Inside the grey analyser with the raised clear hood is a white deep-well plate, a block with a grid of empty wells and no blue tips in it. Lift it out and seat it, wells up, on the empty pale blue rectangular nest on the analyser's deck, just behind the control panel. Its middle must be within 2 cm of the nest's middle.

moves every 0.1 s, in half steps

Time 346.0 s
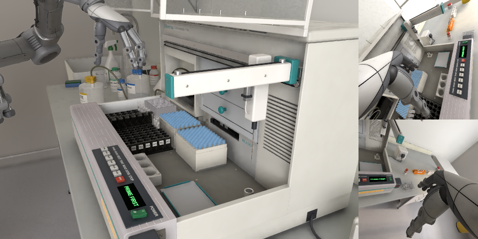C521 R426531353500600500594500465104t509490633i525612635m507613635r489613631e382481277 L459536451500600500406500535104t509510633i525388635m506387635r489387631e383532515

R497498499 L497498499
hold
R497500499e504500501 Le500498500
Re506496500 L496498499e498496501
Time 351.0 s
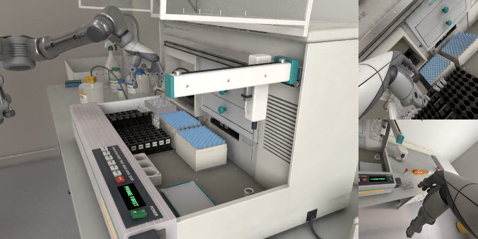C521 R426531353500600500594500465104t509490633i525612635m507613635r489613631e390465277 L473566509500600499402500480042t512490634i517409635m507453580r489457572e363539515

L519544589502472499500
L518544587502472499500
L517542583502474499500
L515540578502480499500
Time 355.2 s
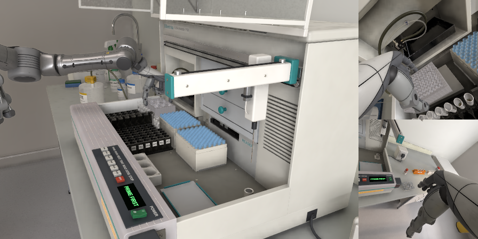C521 R426531353500600500594500465104t509490633i525612635m507613635r489613631e390465277 L479591541500600500411500455059t510500633i517398636m506453580r489457572e370548509

L497512499i499500500
L497508497
hold
hold
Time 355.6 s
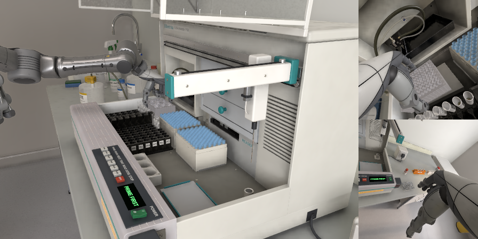C521 R426531353500600500594500465104t509490633i525612635m507613635r489613631e389465277 L479594541500600500411500455059t510501633i516397636m506453580r489457572e370549509

L497496499
hold
Lt501495501i501502500
Lt501493501i500504500
Lt501494500i500499500
Lt500500499
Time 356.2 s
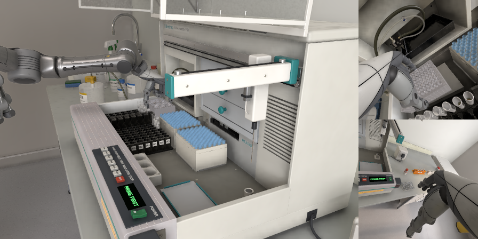C521 R426531353500600500594500465104t509490633i525612635m507613635r489613631e389465277 L479594541500600500411500455054t511496634i516397636m506453580r489457572e370549509

Lt500494500i501509501m500500499r501500499
Lt500484501i501519501m501500496r501500497
Lt501476500i501526500
Lt501476499m500500497r500500497
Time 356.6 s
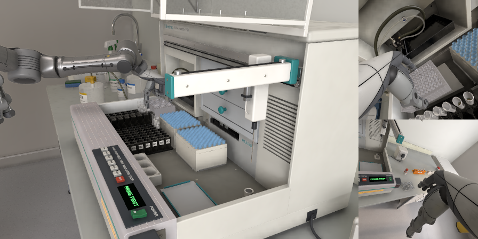C521 R426531353500600500594500465104t509490633i525612635m507613635r489613631e389465277 L479594541500600500411500455051t511494634i516400636m507453576r490457569e370549509

Lt501476498m500500497r500500497
Lt501477498m500500497r500500497
L497490499t501477498m500500497r500500497
L497478499t501477499m500500497r500500497
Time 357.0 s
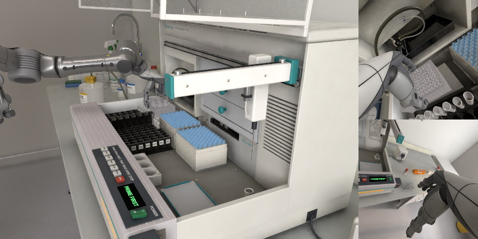C521 R426531353500600500594500465104t509490633i525612635m507613635r489613631e389465277 L479593541500600500411500455051t511494634i516400636m507453573r490457565e370549509

L497462499t501477499m500500497r500499497
L497448499t501477499m500500497r500499497
L497440497t501477498m500499497
L497440492t501477498r499499498e507470513
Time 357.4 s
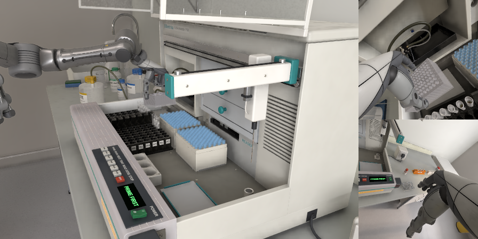C521 R426531353500600500594500465104t509490633i525612635m507613635r489613631e389465277 L479583541500600500411500455052t511494634i516400636m507452569r490456561e370545511

L500450487t501477498m500499498
L500464483t501476499r500498499
L499480485t501477499
L499490492t501477499r500499500
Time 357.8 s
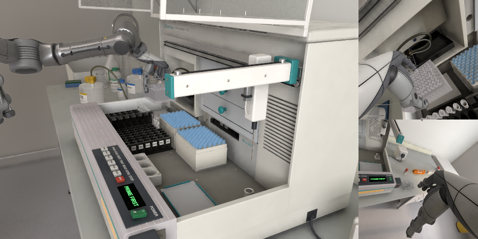C521 R426531353500600500594500465104t509490633i525612635m507613635r489613631e389465277 L479577538500600500411500455052t511494634i516401636m507452567r489453560e370541512

Lt501477499
Lt501476499
Lt501476498
L497492491t501477498
